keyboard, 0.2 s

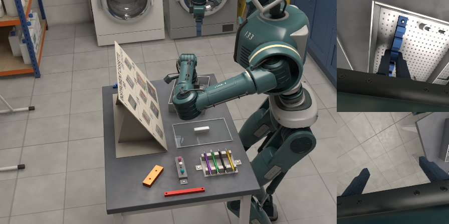R 94 967 1908, 0 100 0, -11 0 -99, 110. L 29 1131 1537, 0 100 0, 17 0 99, 13. Base. Camera 1968, -3 60 80, 100 5 0

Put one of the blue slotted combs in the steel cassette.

L> s1 z13
